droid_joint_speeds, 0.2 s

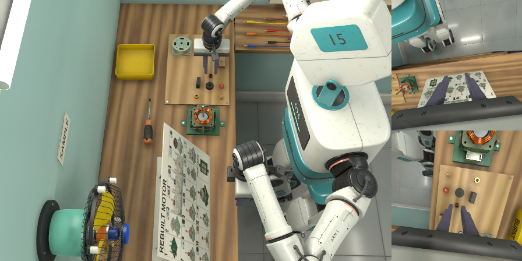R joints 57 91 -74 121 -98 75 -49, 323 -419 46, 0 0 -100, 99 -17 0, 26. L joints 109 48 -79 121 -66 104 -111, 339 177 283, 0 0 -100, 16 99 0, 51. Torso joints 371. Base. Camera 526 628 1578, -6 -46 -89, -99 14 -1

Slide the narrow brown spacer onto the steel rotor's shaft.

[-0.07, -0.04, -0.06, -0.04, -0.08, -0.11, 0.01, 0.80, 0.00, 0.00, 0.00, 0.00, 0.00, 0.00, 0.00, 0.60, 0.000, 0.000, 0.000, 0.00]
